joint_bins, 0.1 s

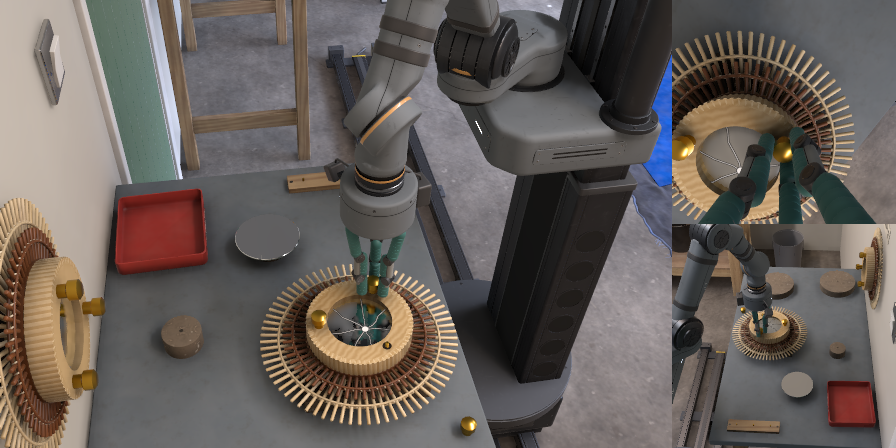R joints -39 -12 26 123 -9 36 -122, 378 334 100, 0 0 -100, -29 -96 0, 20. Torso joints 779. Camera 544 1011 886, -12 -71 -69, -99 16 0

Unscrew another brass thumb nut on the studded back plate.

128 127 128 128 128 128 124 70 128
